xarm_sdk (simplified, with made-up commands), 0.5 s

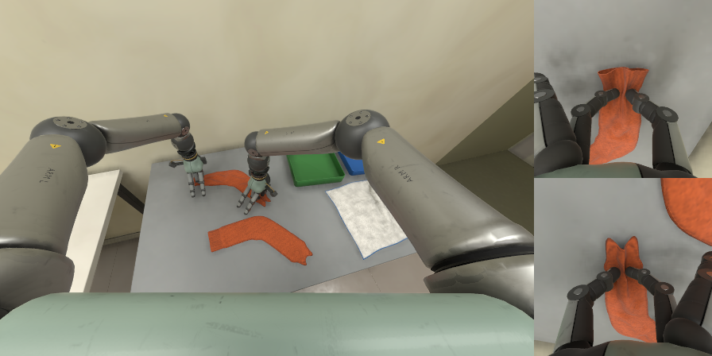R 540 31 18, 0 0 -100, -71 70 0, 6, tips 0 -13 144, 23 103 129, 0 11 146, -23 103 129. L 636 315 19, 0 0 -100, 99 13 0, 8, tips 0 13 145, 23 -101 130, 0 -13 146, -23 -101 130. Base. Head 0 53. Camera 128 1 698, 60 0 -80, 0 -100 0
right.set_servo_cartesian([539.7, 30.7, 18.2, 179.9, 0.1, -134.8])
right.set_gripper_position(42)
right.move_thumb(0.0, -12.9, 144.4)
right.move_index(23.0, 103.1, 128.6)
right.move_middle(0.0, 11.1, 145.9)
right.move_ring(-23.0, 103.1, 128.6)
left.set_servo_cartesian([635.8, 314.9, 18.8, 179.9, 0.0, 97.2])
left.set_gripper_position(55)
left.move_thumb(0.0, 13.1, 145.0)
left.move_index(23.0, -101.2, 130.5)
left.move_middle(0.0, -12.7, 146.5)
left.move_ring(-23.0, -101.3, 130.5)
base.move(0.0, 0.0, 0.0)
head.move(0.1, 53.1)

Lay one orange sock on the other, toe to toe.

right.set_servo_cartesian([538.5, 30.8, 14.4, 179.6, -0.1, -134.8])
right.set_gripper_position(0)
right.move_thumb(0.0, -4.6, 143.4)
right.move_index(23.0, 100.6, 130.6)
right.move_middle(0.0, 0.6, 144.1)
right.move_ring(-23.0, 100.6, 130.6)
left.set_servo_cartesian([634.6, 315.5, 15.1, 180.2, -0.1, 97.2])
left.set_gripper_position(0)
left.move_thumb(0.0, 8.0, 144.7)
left.move_index(23.0, -102.8, 129.0)
left.move_middle(0.0, -4.9, 146.6)
left.move_ring(-23.0, -102.8, 129.0)
base.move(0.1, 0.0, 0.0)
